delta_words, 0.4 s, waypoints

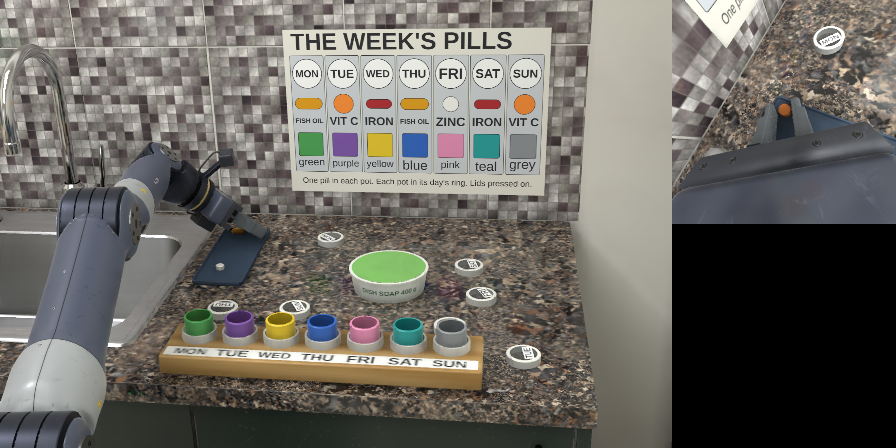R -172 657 1567, 66 66 36, 48 0 -88, 23. Base. Camera 1535, -2 39 92, 100 4 0

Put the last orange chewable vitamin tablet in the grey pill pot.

R right 1 away 1 tipaway 0 close 23 B500500500
